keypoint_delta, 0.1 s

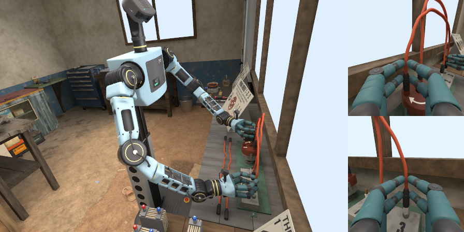R 249 584 514, 100 -3 5, 5 -1 -100, 3, tips 18 -9 132, 19 10 132, -19 13 131, -19 -12 131. L 355 533 791, 49 -1 -87, -87 3 -49, 3, tips 18 9 132, 19 -10 132, -19 -12 131, -19 13 131. Base. Camera 708, -5 44 89, 99 11 0

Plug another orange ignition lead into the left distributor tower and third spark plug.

R500499500501500496500500505t500501496i500494494m500493495r500506496 L501499501504500502496500497t500499497i500506496m500507496r500493496 B500500500
